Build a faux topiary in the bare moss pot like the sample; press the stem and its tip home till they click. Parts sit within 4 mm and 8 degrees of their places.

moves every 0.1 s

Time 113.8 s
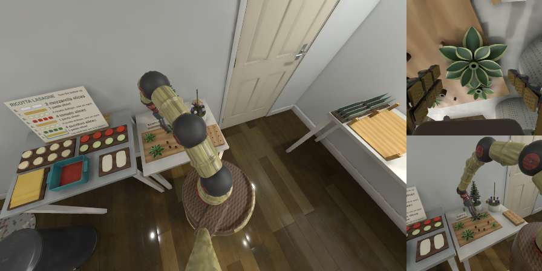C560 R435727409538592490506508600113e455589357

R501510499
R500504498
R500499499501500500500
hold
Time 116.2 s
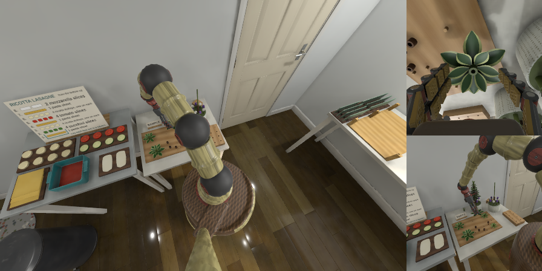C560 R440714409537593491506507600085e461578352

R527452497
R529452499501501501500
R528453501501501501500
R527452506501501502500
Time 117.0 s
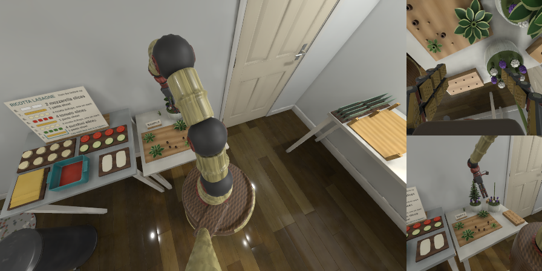C560 R461674415530595495508503600095e483552340

R519453520502501502500
R517457520501501501500
R515462518501501501500
R510472513
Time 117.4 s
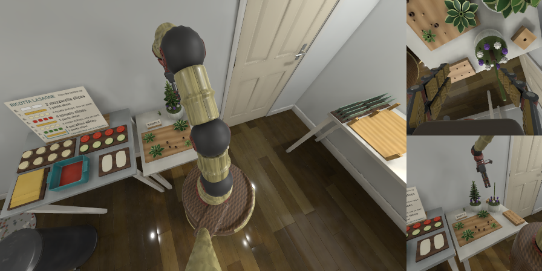C560 R468656424527596496509501600085e489547338

R505486505
hold
hold
R500494498500498500500
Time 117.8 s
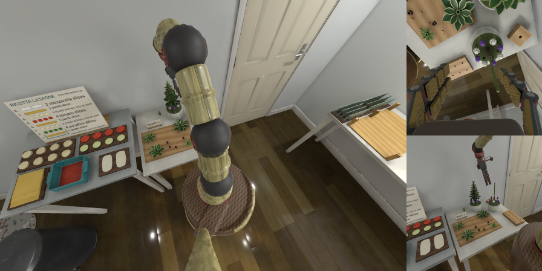C560 R469653426527596497510501600085e489547338

R500491498499494500527
R498492496498490500500
R495499494498486500500
R492509492498483500500
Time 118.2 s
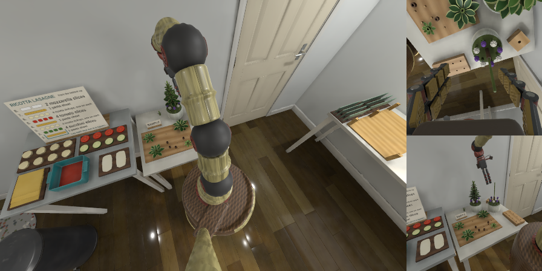C560 R468651425527596498495503600087e489546336

R490519490498482500500
R489528490497482499500
R488533490497482499500
R488535490497482500500
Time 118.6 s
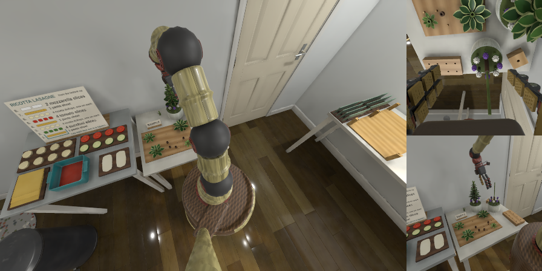C560 R463663421529596501468508595112e486548337

R489534489498482501500
R490535489498482500500
R490535490498482500500
R490536491497483500500
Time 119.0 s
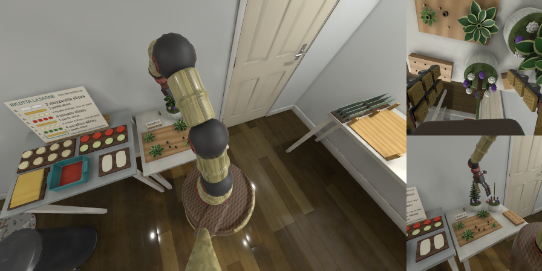C560 R458679417528596505444512582112e482552338

R491536493498484500500
R493537493498487500500
R493536493499491501500
R494539493
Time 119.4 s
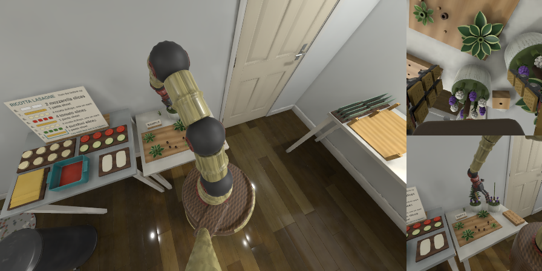C560 R455696415527596507429515569112e477558343

R495542494
R496542495
R497539496
R498530498
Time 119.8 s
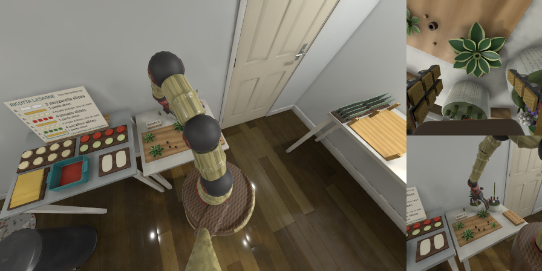C560 R453714413527596507429515568112e472568349

R499522498
R500512498
R501505498
R500501499
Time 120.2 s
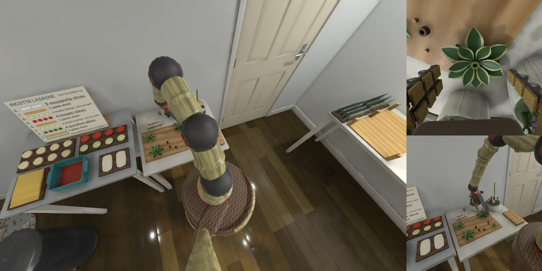C560 R453721413526596508429514569112e470573351

hold
hold
hold
R501501499
R501505499501499499500
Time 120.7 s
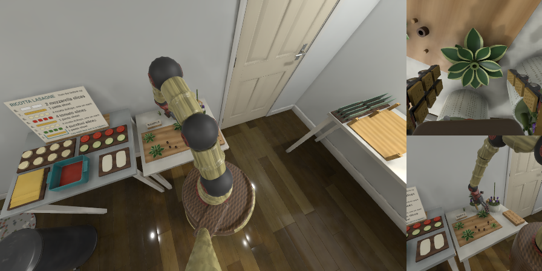C560 R453722413526596508428514568112e470573352

R501509499
R500511499501500500493
R501508499
R501504499500500500500
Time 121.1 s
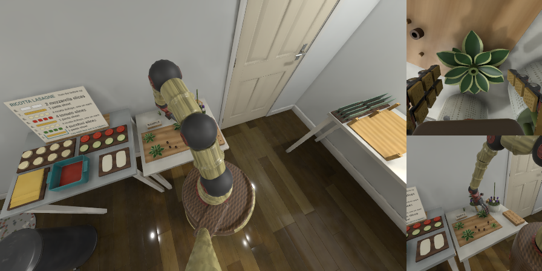C560 R453727413527596509428514568112e469576353

hold
hold
hold
R500498499500500500480
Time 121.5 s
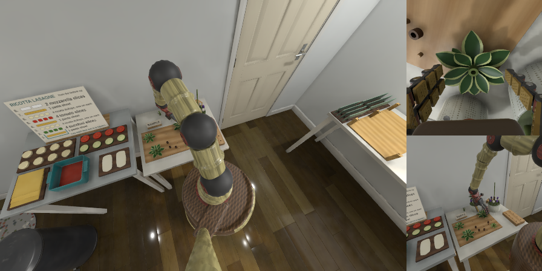C560 R453727413527596509428514568105e468577353

hold
hold
hold
hold
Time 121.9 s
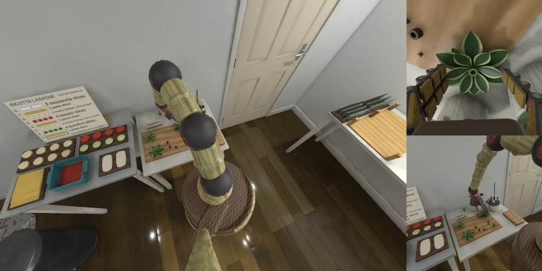C560 R453727413527596508428514568094e468577354

hold
hold
hold
hold
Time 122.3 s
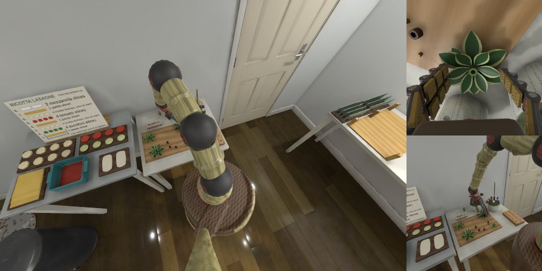C560 R453727413527596509428514568088e468577354

hold
R501500498500500500497
hold
hold
hold
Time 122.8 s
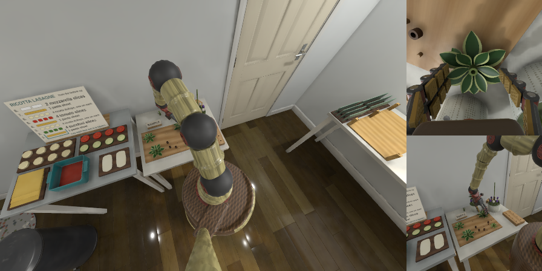C560 R453727413527596509428514568086e468577354

hold
hold
hold
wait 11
R501496498
